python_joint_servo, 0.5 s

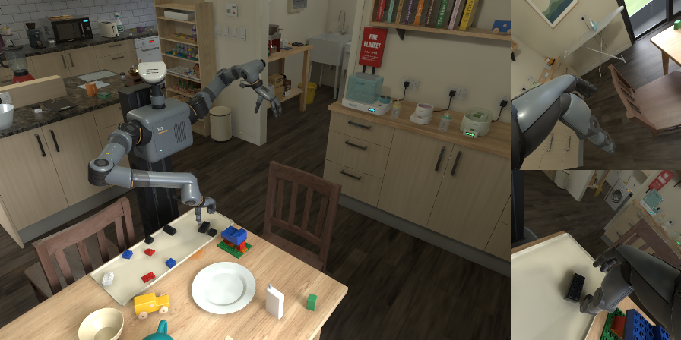R joints 64 71 -75 113 116 -53 -61, 472 -125 89, 0 1 -100, -21 98 1, 75, tips 17 1 123, 28 92 125, 6 92 125, -13 40 66. L joints 97 126 -70 116 -81 78 -151, 432 378 433, 1 0 -100, -97 -26 -1, 96, tips 17 13 122, 29 -106 123, 6 -107 125, -18 -107 121. Torso joints 610. Base. Camera 1450 -944 1106, -54 66 -52, 77 64 0
right.servo_j([1.109, 1.234, -1.302, 1.979, 2.027, -0.918, -1.062])
right.gripper.move(0.075)
right.move_thumb(0.017, 0.001, 0.123)
right.move_index(0.028, 0.092, 0.125)
right.move_middle(0.006, 0.092, 0.125)
right.move_ring(-0.013, 0.040, 0.066)
left.servo_j([1.686, 2.191, -1.224, 2.016, -1.405, 1.357, -2.629])
left.gripper.move(0.096)
left.move_thumb(0.017, 0.013, 0.122)
left.move_index(0.029, -0.106, 0.123)
left.move_middle(0.006, -0.107, 0.125)
left.move_ring(-0.018, -0.107, 0.121)
torso.move(0.610)
base.move(0.000, 0.000, 0.000)

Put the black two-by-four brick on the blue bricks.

right.servo_j([1.098, 1.198, -1.329, 1.965, 2.039, -0.982, -1.219])
right.move_index(0.027, 0.092, 0.125)
left.servo_j([1.681, 2.189, -1.217, 2.012, -1.403, 1.360, -2.631])
torso.move(0.608)
